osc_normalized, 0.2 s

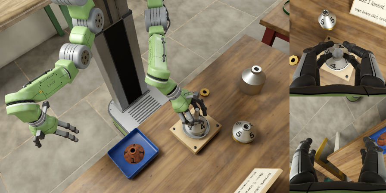R 299 -555 158, 0 0 -100, 59 81 0, 126, tips 18 -74 147, 18 74 147, -18 74 147, -18 -74 147. L 617 -92 120, 59 25 -76, 39 -92 0, 21, tips 19 20 145, 18 -17 145, -18 -22 146, -18 21 146. Base. Camera 889 -472 943, -50 29 -81, 66 74 -14

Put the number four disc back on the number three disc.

[0.000, 0.000, 0.000, 0.000, 0.000, 0.000, -1.00, 0.000, 0.000, 0.000, 0.000, 0.000, 0.000, 0.000, 0.000, 0.000, 0.000, 0.000, 0.000, 0.001, -0.004, 0.013, 0.000, 0.000, 0.000, 0.53, 0.000, 0.038, 0.002, 0.000, -0.041, 0.006, 0.000, -0.045, 0.009, 0.000, 0.047, 0.006, 0.000, 0.000, 0.000]
